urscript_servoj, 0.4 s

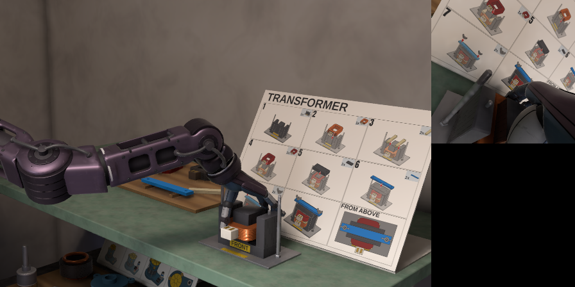R joints 51 59 -29 62 65 -65 -6, 569 -489 49, 2 1 -100, 100 -8 2, 81, tips 7 -11 102, 19 86 103, 4 91 103, -12 87 101, -24 97 79. Torso joints 580. Base. Camera -58 -1426 454, 50 84 -22, 86 -51 1
servoj([0.8944, 1.0341, -0.5111, 1.0837, 1.1392, -1.1310, -0.1098])
rq_move(0)
set_thumb([0.007, -0.011, 0.102])
set_index([0.019, 0.086, 0.103])
set_middle([0.004, 0.091, 0.103])
set_ring([-0.012, 0.087, 0.101])
set_little([-0.024, 0.097, 0.079])
set_torso([0.580])
set_base([0.000, 0.000, 0.0000])

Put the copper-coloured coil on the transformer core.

servoj([0.8724, 1.0291, -0.5089, 1.0773, 1.1393, -1.1070, -0.1147])
rq_move(29)
set_thumb([0.010, 0.020, 0.105])
set_index([0.017, 0.071, 0.105])
set_middle([0.004, 0.080, 0.105])
set_ring([-0.009, 0.076, 0.103])
set_little([-0.024, 0.098, 0.078])
set_base([0.000, 0.000, 0.0004])
